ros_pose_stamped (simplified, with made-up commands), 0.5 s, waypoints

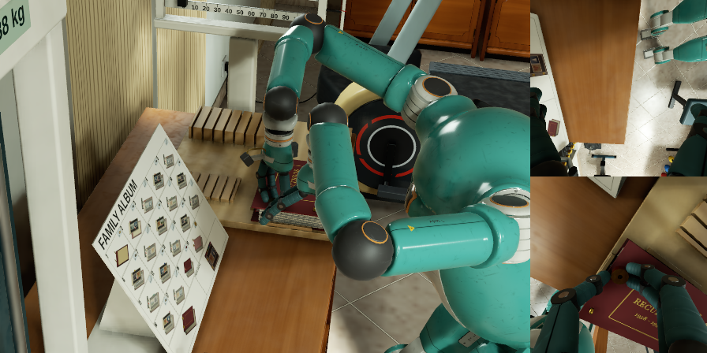R 428 -150 74, 0 0 -100, 35 -94 0, 22, tips 0 -20 146, 12 19 146, -12 18 146. L 381 69 149, 1 -1 -100, -96 29 -1, 126, tips 0 100 127, 12 -101 130, -12 -100 130. Base. Camera 691 1389 1104, -13 -84 -53, -99 12 5
right_pose: {position: {x: 0.4279, y: -0.1504, z: 0.0740}, orientation: {x: -0.984, y: -0.175, z: 0.000, w: 0.000}}
right_gripper: {position: 0.0217}
right_thumb: {thumb_x: 0.0000, thumb_y: -0.0203, thumb_z: 0.1460}
right_index: {index_x: 0.0115, index_y: 0.0186, index_z: 0.1462}
right_middle: {middle_x: -0.0115, middle_y: 0.0183, middle_z: 0.1462}
left_pose: {position: {x: 0.3812, y: 0.0694, z: 0.1493}, orientation: {x: -0.596, y: 0.803, z: -0.005, w: 0.001}}
left_gripper: {position: 0.1261}
left_thumb: {thumb_x: 0.0000, thumb_y: 0.1003, thumb_z: 0.1272}
left_index: {index_x: 0.0115, index_y: -0.1005, index_z: 0.1298}
left_middle: {middle_x: -0.0115, middle_y: -0.1005, middle_z: 0.1299}
base: {forward: 0.0000, left: 0.0000, turn_left: 0.000}

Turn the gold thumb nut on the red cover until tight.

right_pose: {position: {x: 0.4271, y: -0.1517, z: 0.0733}, orientation: {x: -0.761, y: -0.649, z: -0.001, w: 0.001}}
right_gripper: {position: 0.0290}
right_thumb: {thumb_x: 0.0000, thumb_y: -0.0230, thumb_z: 0.1454}
right_index: {index_x: 0.0115, index_y: 0.0215, index_z: 0.1462}
right_middle: {middle_x: -0.0115, middle_y: 0.0234, middle_z: 0.1462}
left_pose: {position: {x: 0.3815, y: 0.0694, z: 0.1495}, orientation: {x: -0.596, y: 0.803, z: -0.005, w: 0.001}}
left_index: {index_x: 0.0115, index_y: -0.1000, index_z: 0.1298}
left_middle: {middle_x: -0.0115, middle_y: -0.1007, middle_z: 0.1297}
base: {forward: 0.0002, left: 0.0003, turn_left: 0.001}
